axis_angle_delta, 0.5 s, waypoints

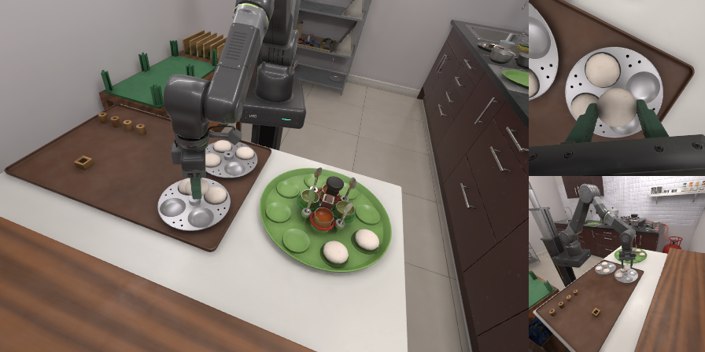R 630 -178 82, 0 0 -100, 98 21 0, 53. Base. Camera 1092 -43 552, -74 4 -67, -4 99 10

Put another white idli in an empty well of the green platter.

position: -5.9 15.4 -2.1; rotation: 0.01 0.00 -1.00 33.3; gripper: 5.2
